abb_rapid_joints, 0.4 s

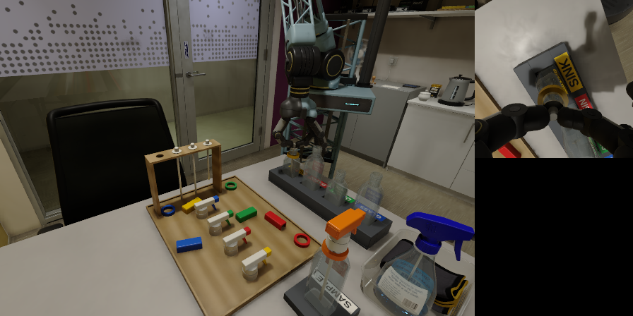R joints 45 30 45 130 -35 33 -87, 537 -43 154, -1 4 -100, -40 91 4, 7, tips 0 -17 157, 30 95 176, 0 13 160, -30 95 176. Torso joints 487. Base. Camera 1329 19 508, -84 -29 -47, -33 94 2
MoveAbsJ [44.8,30.1,44.9,130.0,-35.2,33.4,-87.1], vmax, fine, tool0;
g_MoveTo 6.5;
Set_thumb [0.0,-16.6,157.1];
Set_index [30.3,94.9,176.1];
Set_middle [0.0,13.2,159.7];
Set_ring [-30.3,94.8,176.1];
Set_torso [486.7];
Set_base [0.0,0.0,0.0];

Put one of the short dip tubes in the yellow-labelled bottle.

MoveAbsJ [44.7,30.1,44.8,130.0,-35.3,33.3,-87.1], vmax, fine, tool0;
g_MoveTo 8.6;
Set_thumb [0.0,-17.7,157.2];
Set_index [30.3,94.5,176.2];
Set_middle [0.0,14.3,159.7];
Set_ring [-30.3,94.4,176.2];
